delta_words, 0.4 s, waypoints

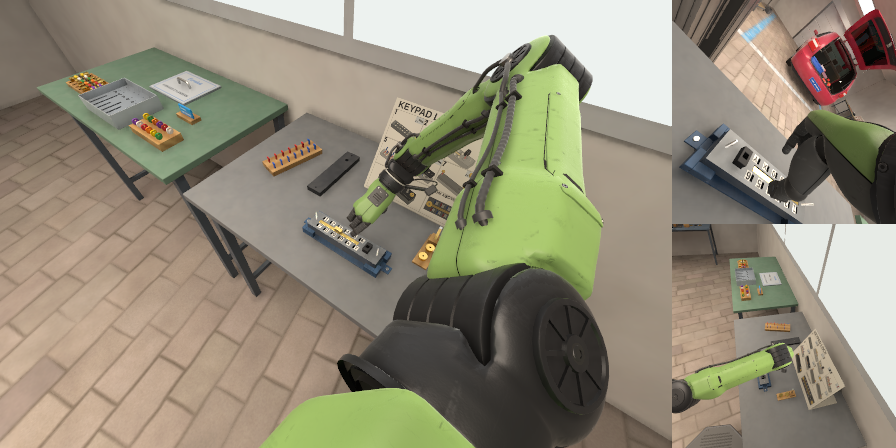R 65 590 459, -27 95 18, -65 -4 -76, 28, tips 15 17 124, 15 76 125, 6 43 74, -10 40 66. Base. Head -46 52. Camera 702, 0 78 62, 100 0 0

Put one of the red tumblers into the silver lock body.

R right 0 tipaway 0 open 1t500500500i501501500m500501499r500500500 B583499488
